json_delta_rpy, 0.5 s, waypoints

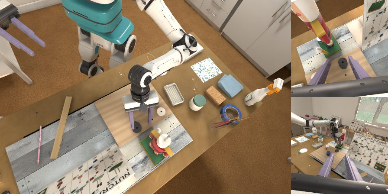R 428 44 337, 6 91 -40, 100 -7 1, 40. L 444 487 132, 27 24 -93, 65 -76 0, 66. Base. Camera 635 518 801, -43 -9 -90, -43 90 11

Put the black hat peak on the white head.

{"right": {"position": {"x": -0.2, "y": 0.0, "z": -0.2}, "rotation": {"roll": 0.1, "pitch": 0.1, "yaw": 0.0}}, "left": {"position": {"x": 1.9, "y": -10.8, "z": -87.2}, "rotation": {"roll": -0.9, "pitch": 0.6, "yaw": 7.0}}, "base": {"forward": -0.1, "left": 0.0, "turn_left": 0.0}}
